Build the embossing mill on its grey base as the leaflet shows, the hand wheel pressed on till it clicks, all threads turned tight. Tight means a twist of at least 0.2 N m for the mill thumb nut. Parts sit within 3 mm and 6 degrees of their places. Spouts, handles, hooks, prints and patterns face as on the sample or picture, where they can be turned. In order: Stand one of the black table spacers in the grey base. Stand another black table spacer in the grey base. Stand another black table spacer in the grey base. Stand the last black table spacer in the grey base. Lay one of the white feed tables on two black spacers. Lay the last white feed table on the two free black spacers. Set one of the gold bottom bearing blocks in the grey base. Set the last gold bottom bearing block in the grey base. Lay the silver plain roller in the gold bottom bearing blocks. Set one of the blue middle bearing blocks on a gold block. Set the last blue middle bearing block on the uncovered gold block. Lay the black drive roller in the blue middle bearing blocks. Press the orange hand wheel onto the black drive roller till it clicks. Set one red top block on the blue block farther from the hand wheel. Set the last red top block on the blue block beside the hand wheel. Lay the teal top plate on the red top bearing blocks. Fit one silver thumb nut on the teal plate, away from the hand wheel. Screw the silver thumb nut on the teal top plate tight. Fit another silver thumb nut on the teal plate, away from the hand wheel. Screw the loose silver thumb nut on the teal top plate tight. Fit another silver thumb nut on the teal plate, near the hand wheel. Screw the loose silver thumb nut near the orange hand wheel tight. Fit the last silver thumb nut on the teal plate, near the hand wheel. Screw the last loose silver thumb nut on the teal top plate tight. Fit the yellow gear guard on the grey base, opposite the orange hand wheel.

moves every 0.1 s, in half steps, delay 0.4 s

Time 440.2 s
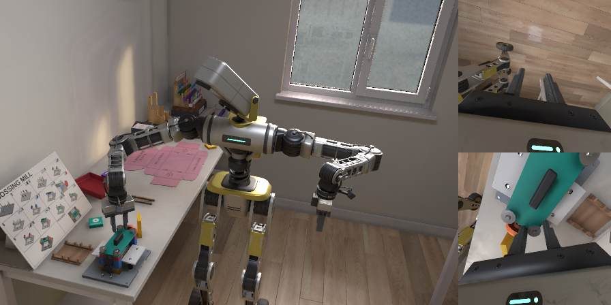C527 R410755563500600500420500440033e398701634 L594726543499600500476500403040e645680594

R500500500500394500500
R500500500500392500500
R498500499500392500500
R500500500500392500500
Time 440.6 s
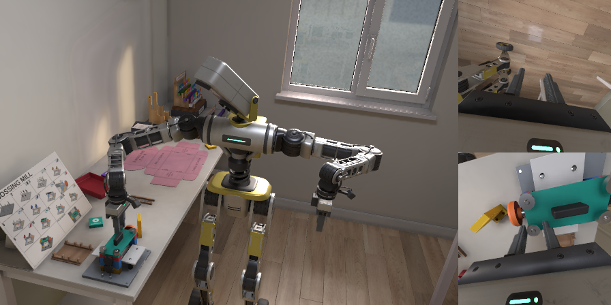C527 R410755563500600500499500400033e397699634 L594726543499600500476500403040e645680594

R500500500500392500500
R500500500500392500500
R500500500500420500500
R500500500500464500500
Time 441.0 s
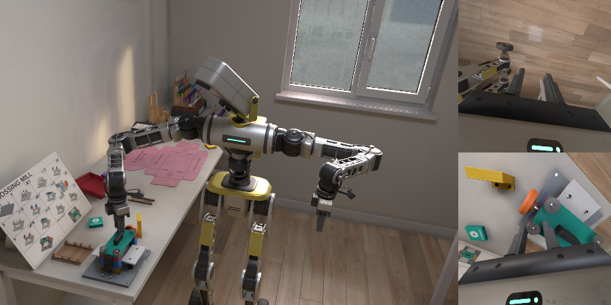C527 R410755563500600500573500431033e397698634 L594726543499600500476500403040e645680594

hold
hold
R500500500500502500480
hold
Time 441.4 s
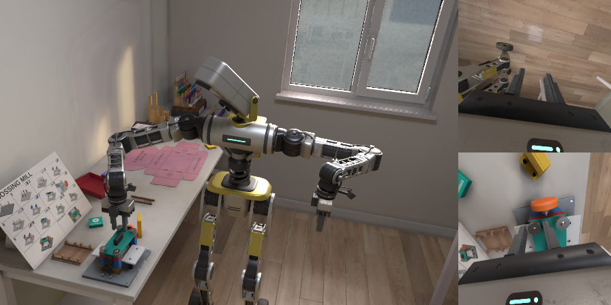C527 R410755563500600500598500482033e397698634 L594726543499600500476500403040e645680594

hold
hold
R500500500500510500500
R500500500499550502500
